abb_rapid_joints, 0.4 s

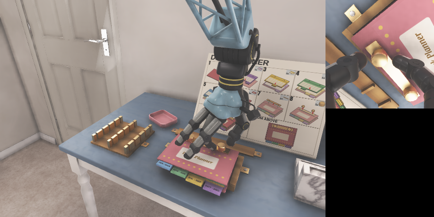R joints 50 68 44 77 -51 55 -144, 786 -337 81, 0 1 -100, -86 51 0, 37, tips 0 -31 176, 30 125 157, 0 29 178, -30 124 157. Torso joints 561. Base. Camera 293 -522 450, 68 57 -46, 63 -77 -2
MoveAbsJ [49.9,68.2,44.1,77.3,-51.5,55.1,-143.6], vmax, fine, tool0;
g_MoveTo 36.7;
Set_thumb [0.0,-30.9,175.5];
Set_index [30.3,124.7,156.9];
Set_middle [0.0,29.1,177.7];
Set_ring [-30.3,124.4,157.1];
Set_torso [561.0];
Set_base [0.0,0.0,0.0];

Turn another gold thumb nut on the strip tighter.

MoveAbsJ [50.1,68.0,44.1,77.8,-51.5,54.9,-143.4], vmax, fine, tool0;
g_MoveTo 20.9;
Set_thumb [0.0,-25.2,175.5];
Set_index [30.3,124.8,156.9];
Set_middle [0.0,23.1,177.7];
Set_ring [-30.3,124.3,157.2];
